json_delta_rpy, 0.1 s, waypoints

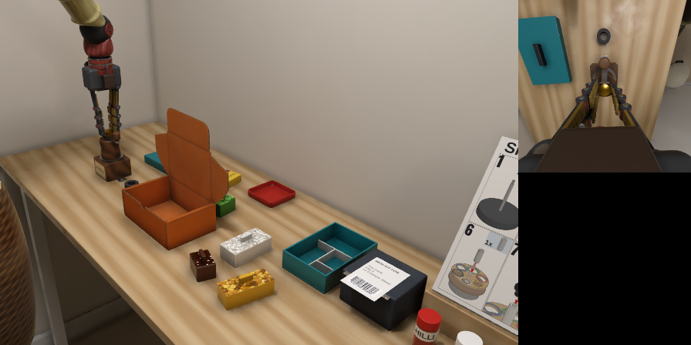R 646 148 150, -1 0 -100, -95 32 1, 25. Base. Camera -283 -847 625, 80 43 -43, 48 -88 2

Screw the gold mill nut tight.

{"arm": {"position": {"x": -0.3, "y": 0.3, "z": 0.6}, "rotation": {"roll": 0.1, "pitch": -0.3, "yaw": -0.3}, "grip": 0.26}, "base": {"forward": 0.7, "left": -0.2, "turn_left": 0.0}}
